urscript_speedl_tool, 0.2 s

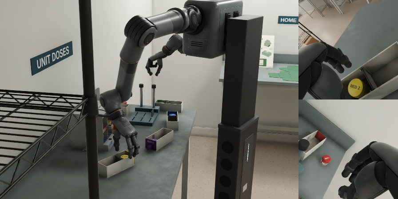R 27 567 2192, -8 100 0, -98 -8 20, 16, tips 17 30 123, 25 63 124, 6 63 124, -13 41 66. L -98 706 1465, -1 100 -1, -73 0 68, 71, tips 16 -1 124, 27 -89 125, 6 -90 125, -13 -41 61. Base. Camera 771, 0 31 95, 100 0 0

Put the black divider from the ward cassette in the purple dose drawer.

speedl(in_tool([0.000, 0.000, 0.000, 0.00, 0.00, 0.00]), a=5) # right
rq_move(212) # right
set_thumb([0.000, 0.000, 0.000]) # right
set_index([0.000, 0.000, 0.000]) # right
set_middle([0.000, 0.000, 0.000]) # right
set_ring([0.000, 0.000, 0.000]) # right
speedl(in_tool([0.001, -0.002, -0.117, 0.00, 0.00, 0.00]), a=5) # left
rq_move(63) # left
set_thumb([0.000, -0.005, 0.000]) # left
set_index([-0.002, -0.005, 0.001]) # left
set_middle([0.000, 0.000, 0.000]) # left
set_ring([0.001, 0.001, 0.016]) # left
set_base([0.000, 0.000, 0.00])
